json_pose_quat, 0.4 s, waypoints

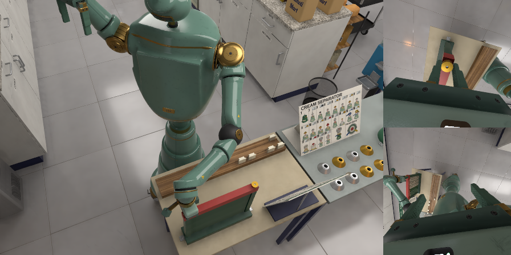R 284 -221 860, 15 -1 -99, -42 -91 -6, 110. L 563 215 300, 0 0 -100, -75 -66 0, 26. Base. Camera 944 350 1364, -58 -17 -79, -28 96 0
{"right": {"position": [0.284, -0.221, 0.860], "rotation": [0.012, -0.973, 0.217, -0.073], "gripper": 0.110}, "left": {"position": [0.563, 0.215, 0.300], "rotation": [0.000, -0.912, 0.410, -0.002], "gripper": 0.026}, "base": [0.000, 0.000, 0.000]}

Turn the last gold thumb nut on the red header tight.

{"left": {"position": [0.563, 0.214, 0.299], "rotation": [0.004, -0.655, 0.755, 0.003], "gripper": 0.015}}
